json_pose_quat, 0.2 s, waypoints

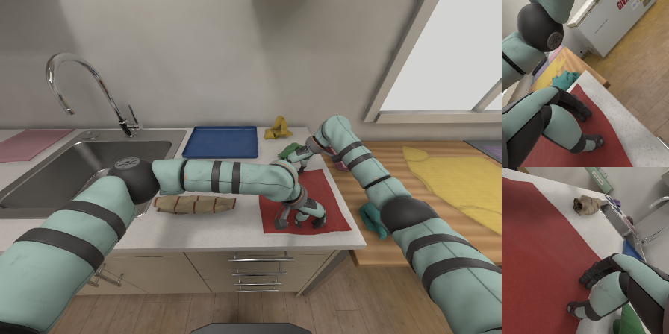R 595 -156 923, 0 3 -100, -2 100 3, 32, tips 13 17 105, 18 62 105, 3 62 105. L 387 -160 923, 0 -3 -100, -2 100 -3, 31, tips 13 -17 104, 18 -61 105, 4 -61 105. Base. Head 0 35. Camera 153 -1 1365, 73 0 -68, 0 -100 0
{"right": {"position": [0.595, -0.156, 0.923], "rotation": [0.000, 0.012, -1.000, -0.013], "gripper": 0.032, "thumb": [0.013, 0.017, 0.105], "index": [0.018, 0.062, 0.105], "middle": [0.003, 0.062, 0.105]}, "left": {"position": [0.387, -0.160, 0.923], "rotation": [0.002, 0.009, -1.000, 0.014], "gripper": 0.031, "thumb": [0.013, -0.017, 0.104], "index": [0.018, -0.061, 0.105], "middle": [0.004, -0.061, 0.105]}, "base": [0.000, 0.000, 0.000], "head": [0.000, 0.611]}

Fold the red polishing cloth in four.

{"right": {"position": [0.595, -0.156, 0.921], "rotation": [0.004, 0.005, -1.000, -0.015], "gripper": 0.033, "index": [0.018, 0.061, 0.105]}, "left": {"position": [0.387, -0.160, 0.920], "rotation": [0.001, 0.016, -1.000, 0.013], "thumb": [0.013, -0.018, 0.104]}, "base": [0.000, -0.001, 0.001]}
